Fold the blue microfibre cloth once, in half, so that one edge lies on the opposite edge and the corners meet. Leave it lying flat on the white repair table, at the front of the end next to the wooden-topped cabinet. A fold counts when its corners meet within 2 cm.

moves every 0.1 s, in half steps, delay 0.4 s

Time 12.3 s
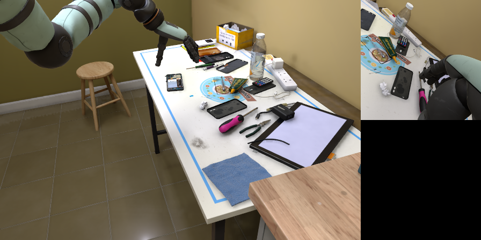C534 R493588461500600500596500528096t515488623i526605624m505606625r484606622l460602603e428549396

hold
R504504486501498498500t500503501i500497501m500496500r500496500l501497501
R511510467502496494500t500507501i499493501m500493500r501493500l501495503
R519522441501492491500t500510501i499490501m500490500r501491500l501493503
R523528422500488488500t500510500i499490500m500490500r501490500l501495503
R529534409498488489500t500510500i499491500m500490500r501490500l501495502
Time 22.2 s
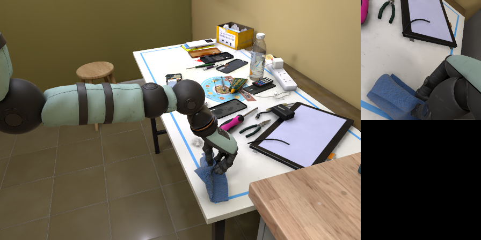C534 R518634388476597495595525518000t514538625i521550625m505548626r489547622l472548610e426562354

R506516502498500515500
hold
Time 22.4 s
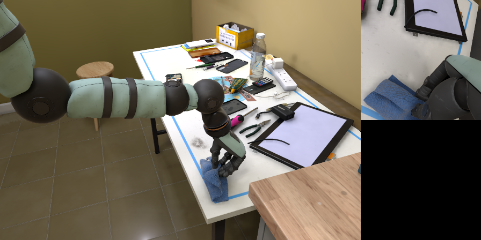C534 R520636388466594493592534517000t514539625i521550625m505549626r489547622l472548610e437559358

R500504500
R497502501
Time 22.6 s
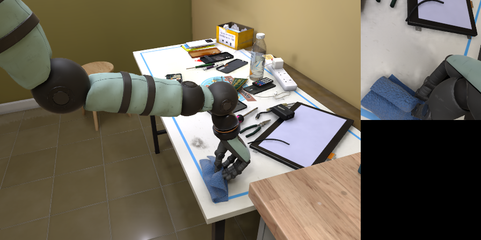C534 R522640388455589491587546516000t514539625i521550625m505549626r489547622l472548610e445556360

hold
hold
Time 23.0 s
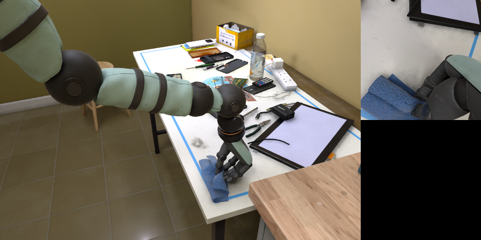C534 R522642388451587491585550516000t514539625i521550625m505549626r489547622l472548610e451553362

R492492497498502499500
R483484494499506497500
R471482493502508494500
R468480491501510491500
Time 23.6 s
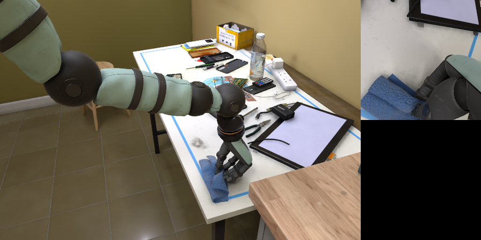C534 R522641388451587491586549515000t514539625i521550625m505549626r489547622l472548610e450554362

R457492494500512488500
R460498496500508488500
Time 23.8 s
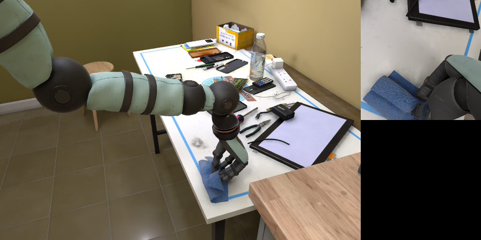C534 R520639388452588492587548513000t514539625i521550625m505549626r489547622l472548610e444557360

R467502496500506488500
R472506496501506491500
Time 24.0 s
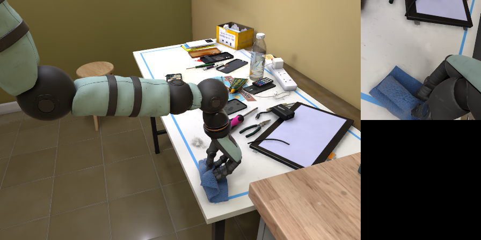C534 R515636387457590495590543509000t514539625i521550625m505549626r489547622l472548610e437559358

R482506495500504493500
R488506497
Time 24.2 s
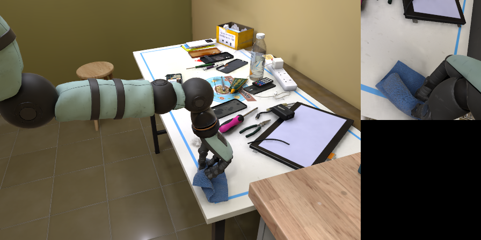C534 R510635386461592498592539505000t514539625i521550625m505548626r489547622l472548610e429561356

R494504498499500497500
R498500499
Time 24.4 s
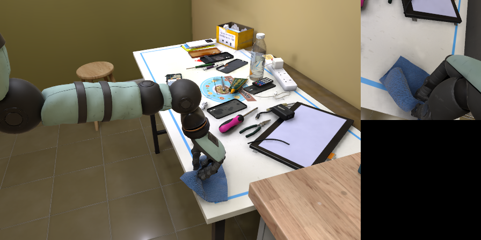C534 R507635386464593499593536503000t514539625i521550625m505548626r489547622l472548610e423562354

hold
hold
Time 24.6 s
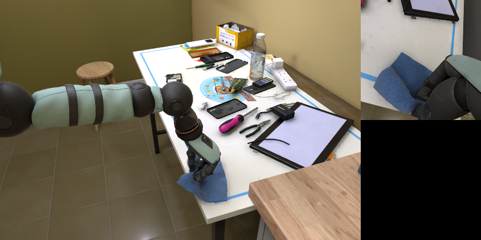C534 R504636385468595499595532501000t514539625i521550625m505548626r489547622l472548610e420563353

hold
hold
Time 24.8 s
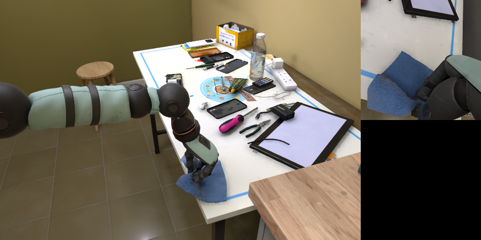C534 R503637385469595499595531501000t514539625i521550625m505548626r489547622l472548610e419563352

hold
R509498501500500507500
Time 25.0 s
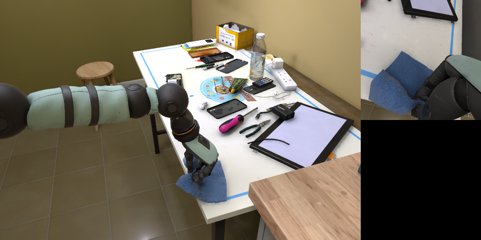C534 R503637385469595499595531501000t514539625i521550625m505548626r489547622l472548610e419563352

R516494501501500513500
R529492499502498520500
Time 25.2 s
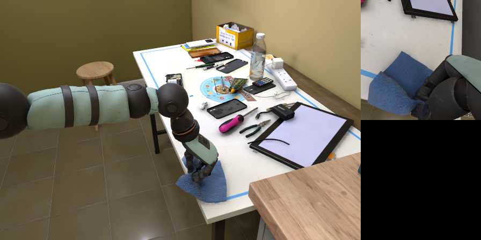C534 R503637385469595499595531501000t514539625i521550625m505548626r489547622l472548610e419563352

R532496499500498526500
R540500500500498526500
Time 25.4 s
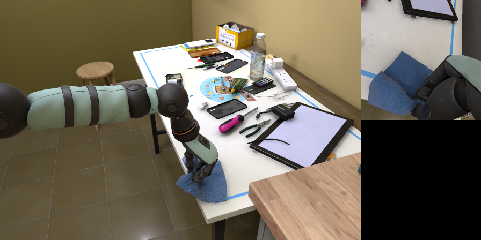C534 R503637385469595499595531501000t514539625i521550625m505548626r489547622l472548610e419563352

R537506497499498528500
R535512496499498528500
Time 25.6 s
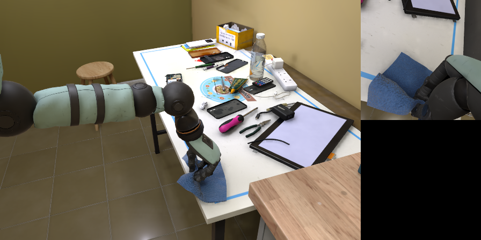C534 R504636385466594499594534501000t514539625i521550625m505548626r489547622l472548610e422562354

R533516500500498526500
R524518499499498523500
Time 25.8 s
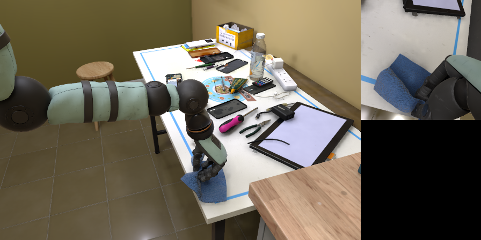C534 R508635385456590499590544502000t514539625i521550625m505549626r489547622l472548610e430561356

R519518500499498521500
R512516500499498516500
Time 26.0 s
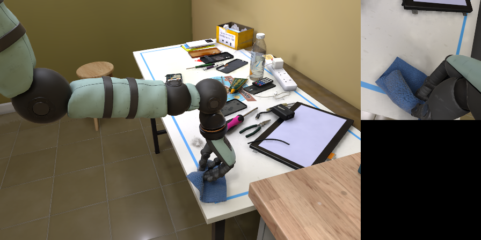C534 R511636385449586499586551502000t514539625i521550625m505549626r489547622l472548610e440558358

R507510500500500512500
hold
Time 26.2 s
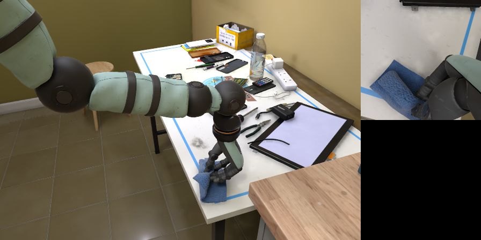C534 R514637385440580498580560503000t514539625i521550625m505549626r489547622l472548610e451554360

hold
hold
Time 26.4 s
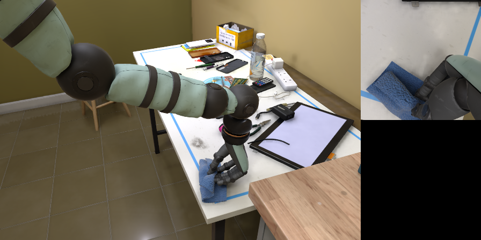C534 R517639385432573497573568503000t514539625i521550625m505549626r489547622l472548610e460549361

hold
hold
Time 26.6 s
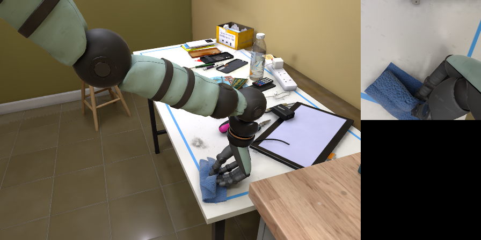C534 R518640385429570497570571504000t514539625i521550625m505549626r489547622l472548610e467544362

hold
hold
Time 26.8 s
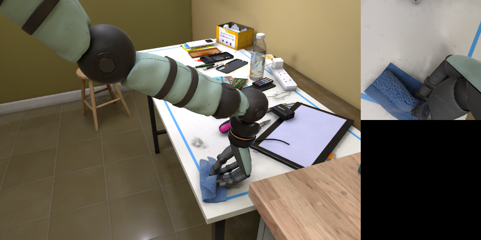C534 R518641385428569497569572503000t514539625i521550625m505549626r489547622l472548610e467544362

R496494500500500493500
R488486500500500486500
R475484498501500479500
R474478500502500475500
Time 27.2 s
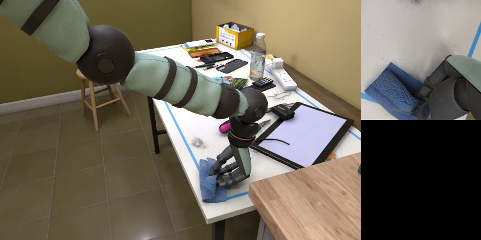C534 R518641385428570497569572503000t514539625i521550625m505549626r489547622l472548610e467544362

R465480499501500472500
R459484498500500469500
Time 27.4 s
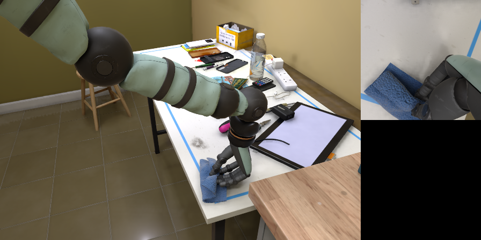C534 R518640385430571497571570503000t514539625i521550625m505549626r489547622l472548610e464546362

R454492497500500469500
R452500498500500469500
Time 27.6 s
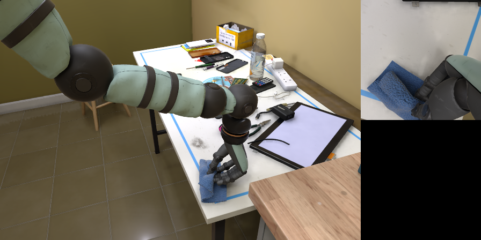C534 R516639385434575497575566503000t514539625i521550625m505549626r489547622l472548610e454552360

R453508499501500468500
R456514498501500468500
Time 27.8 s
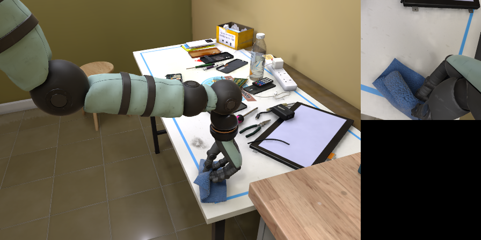C534 R513636385444583498583556504000t514539625i521550625m505549626r489547622l472548610e442557358

R466516497500500469500
R473518497501500472500
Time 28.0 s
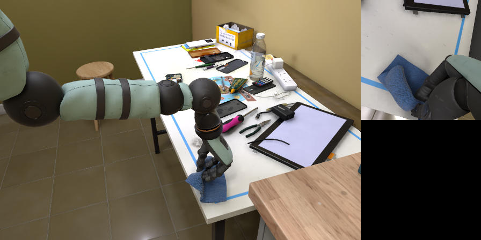C534 R509635384452588498588548504000t514539625i521550625m505549626r489547622l472548610e431561356

R479516499502500475500
R484512499501500479500
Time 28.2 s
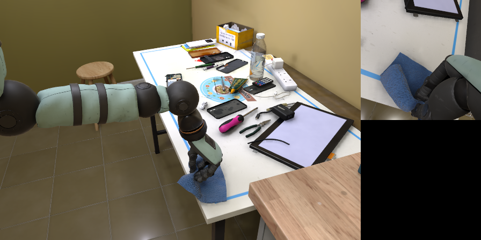C534 R503636384466594498594534504000t514539625i521550625m505549626r489547622l472548610e420563353

R492506502502500485500
hold
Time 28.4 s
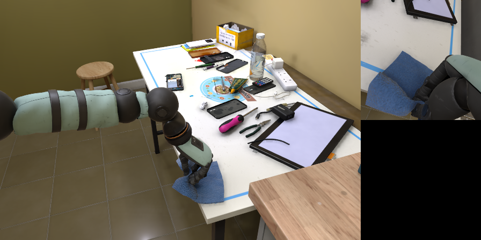C534 R500638384477597498597523504000t514539625i521550625m505549626r489547622l472548610e412563349

hold
hold
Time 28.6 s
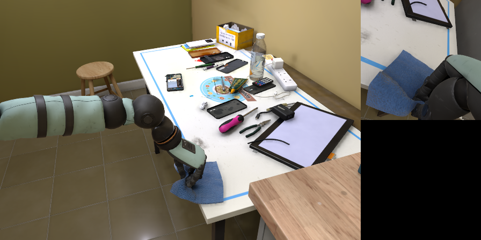C534 R498639384484599499599516504000t514539625i521550625m505548626r489547622l472548610e407563346

hold
R501500498499500502500
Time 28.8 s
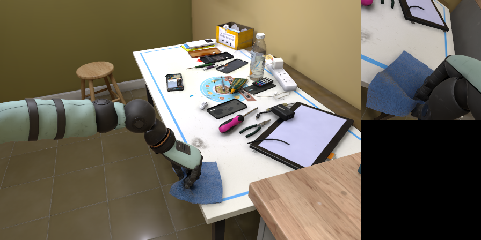C534 R497640384493600500600507504000t514539625i521550625m505548626r489547622l472548610e405563344

R505492496498498511500
R510482495498498518500
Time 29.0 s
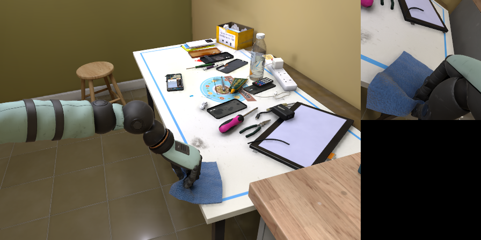C534 R497640384493600500600507505000t514539625i521550625m505548626r489547622l472548610e404563344

R520478498499498523500
R526480500499498528500
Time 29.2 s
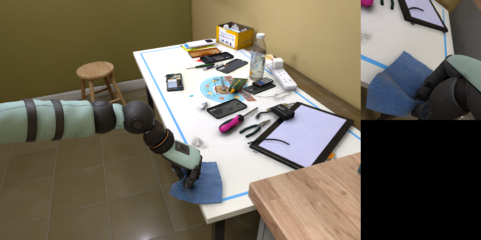C534 R497641384493600500600507504000t514539625i521550625m505548626r489547622l472548610e404563344

R533484500497498527500
R537490502497496527500
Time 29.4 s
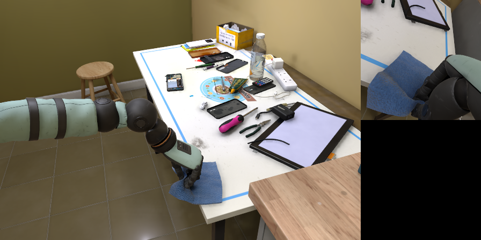C534 R497639383488599499599512505000t514539625i521550625m505548626r489547622l472548610e405563345

R540500504499496528500
R546506503497498527500
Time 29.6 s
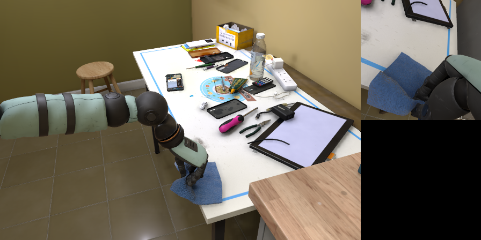C534 R499638383481598499598519506000t514539625i521550625m505548626r489547622l472548610e409563347

R541514502497500524500
R534518503499500521500
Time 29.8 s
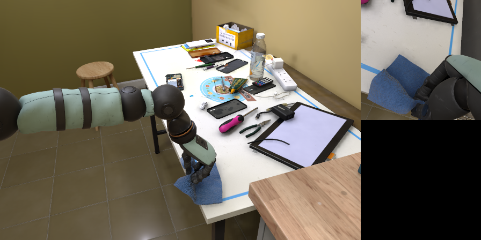C534 R502636383471596498596529506000t514539625i521550625m505549626r489547622l472548610e416563351

R525520502500500514500
R521518501499500509500
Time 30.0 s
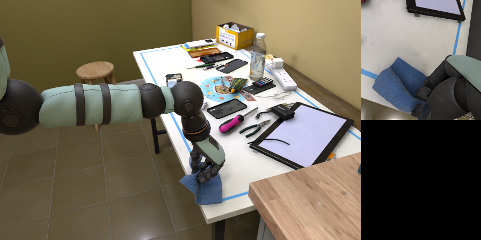C534 R506635383461592497592539507000t514539625i521550625m505549626r489547622l472548610e424562354

R511516502
R507512500
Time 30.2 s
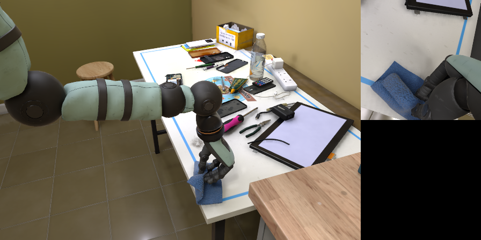C534 R511637384451587496587549507000t514539625i521550625m505549626r489547622l472548610e434560357

hold
hold
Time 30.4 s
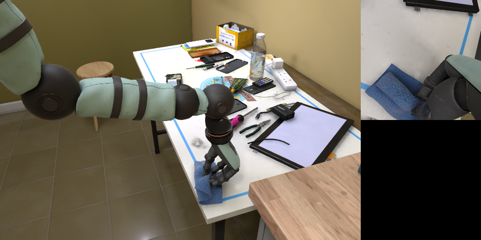C534 R513639384447585496585553507000t514539625i521550625m505549626r489547622l472548610e441558358

hold
hold
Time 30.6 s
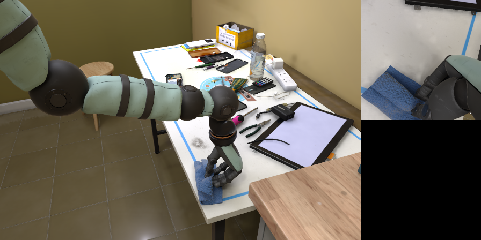C534 R515641384446584495583555507000t514539625i521550625m505549626r489547622l472548610e445557359

hold
R500504500
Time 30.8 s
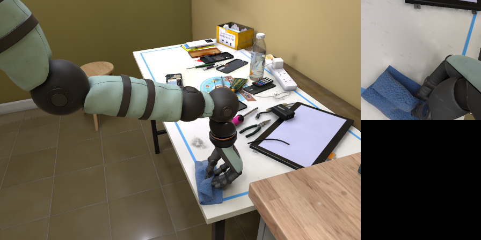C534 R515641384446584495584555507000t514539625i521550625m505549626r489547622l472548610e445556359

R499510502
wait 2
R502502501
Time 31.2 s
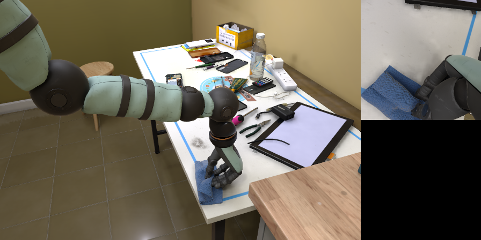C534 R515641384446584495584554507000t514539625i521550625m505549626r489547622l472548610e445556359

R505502503
R510502506501498498500
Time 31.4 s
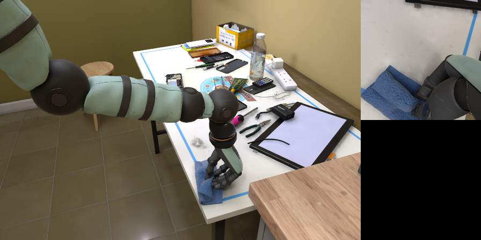C534 R515642384446584495584554507000t514539625i521550625m505549626r489547622l472548610e445556359

R517502511502496497500
R522502514500494496500
